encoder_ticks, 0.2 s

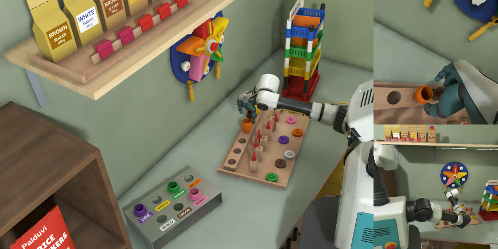R joints 10 59 93 38 -69 37, 469 -583 118, 0 0 -100, 85 -53 0, 35, tips 15 12 125, 15 81 126, 7 43 74, -10 40 66, -21 39 59. Torso joints 355. Base. Camera 119 746 1250, 33 -69 -65, -93 -35 -10
2158,2719,3102,2478,1266,2464,35,15,12,125,15,81,126,7,43,74,-10,40,66,-21,39,59,355,0,0,2048

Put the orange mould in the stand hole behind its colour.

2156,2717,3100,2475,1270,2463,34,15,15,125,15,79,126,7,44,74,-10,40,65,-21,39,59,355,0,0,2048
